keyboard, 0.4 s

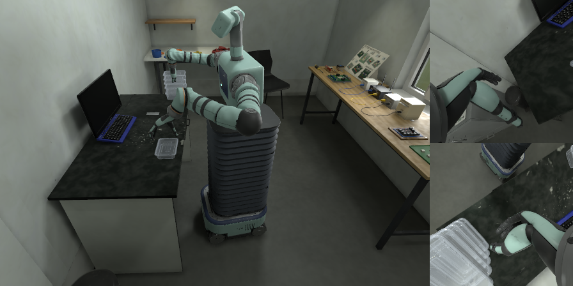R -310 661 1798, -18 67 72, 6 74 -67, 22, tips 13 22 105, 18 56 105, 3 56 105. L -214 578 874, 0 100 0, 98 0 20, 81, tips 13 10 103, 18 -89 104, 3 -90 105. Base. Camera 881, 0 57 82, 100 0 0

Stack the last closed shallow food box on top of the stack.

R> d16 f22 s92 q12 l1
